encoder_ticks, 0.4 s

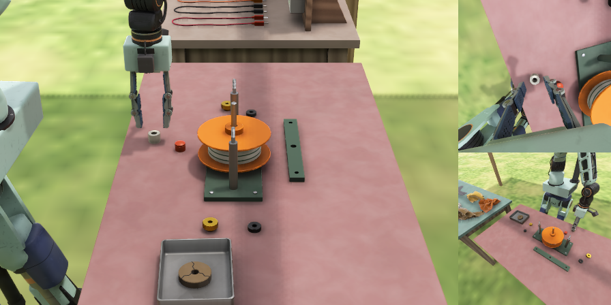R joints -35 38 22 118 -29 29 -15, 280 341 62, 0 -1 -100, 100 6 0, 48. Torso joints 395. Base. Camera 570 -1074 805, -7 86 -50, 100 8 -1
1645,2481,2299,3391,1718,2382,1883,48,395,0,0,2048

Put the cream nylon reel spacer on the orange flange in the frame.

1640,2492,2291,3390,1711,2368,1888,48,395,0,0,2048
